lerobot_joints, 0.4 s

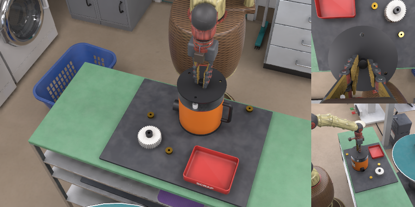R joints 2 1 28 98 0 53 15, 541 -14 1105, 0 0 -100, -29 -96 0, 22. Torso joints 266. Base. Camera 1472 -16 2124, -62 -12 -78, -10 99 -7
{"j1.pos": 1.7, "j2.pos": 0.6, "j3.pos": 28.2, "j4.pos": 97.5, "j5.pos": 0.0, "j6.pos": 53.2, "j7.pos": 15.0, "grip.pos": 17, "t1.pos": 265.6, "forward.pos": 0.0, "left.pos": 0.0, "turn_left.pos": 0.0}

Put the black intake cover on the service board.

{"j1.pos": 6.3, "j2.pos": 3.0, "j3.pos": 24.8, "j4.pos": 92.2, "j5.pos": 0.1, "j6.pos": 59.6, "j7.pos": 10.4, "grip.pos": 0, "t1.pos": 265.6, "forward.pos": 0.0, "left.pos": 0.0, "turn_left.pos": 0.0}
